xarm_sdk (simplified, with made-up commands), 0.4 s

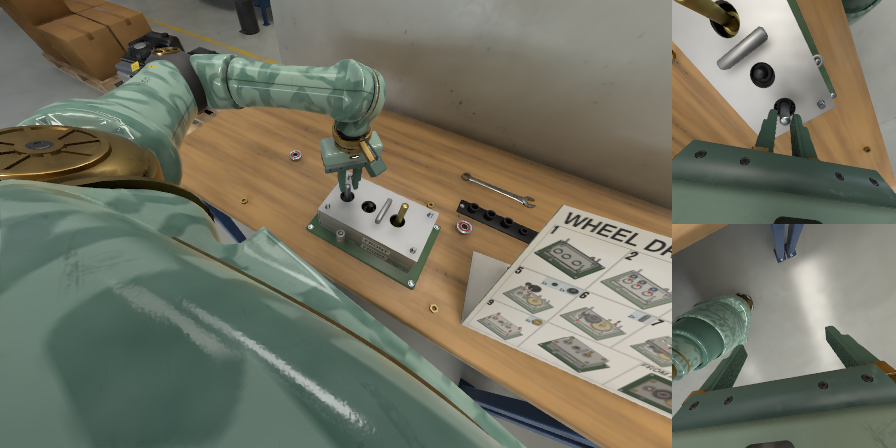R 120 -526 129, 0 -1 -100, 1 -100 1, 110. L 383 237 135, 1 0 -100, -80 60 -1, 20. Base. Head 40 60. Camera 106 43 539, 38 32 -87, 64 -77 0
right.set_servo_cartesian([120.2, -526.5, 129.4, 179.6, 0.1, 0.4])
right.set_gripper_position(850)
left.set_servo_cartesian([382.9, 237.2, 135.3, -179.5, 0.1, -126.9])
left.set_gripper_position(152)
base.move(0.0, 0.0, 0.0)
head.move(40.0, 60.1)

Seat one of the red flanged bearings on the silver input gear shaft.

right.set_servo_cartesian([120.2, -526.6, 129.4, 179.6, 0.1, 0.4])
left.set_servo_cartesian([399.2, 298.4, 140.6, -180.1, -0.3, -123.6])
left.set_gripper_position(461)
base.move(-0.1, 0.0, 0.0)
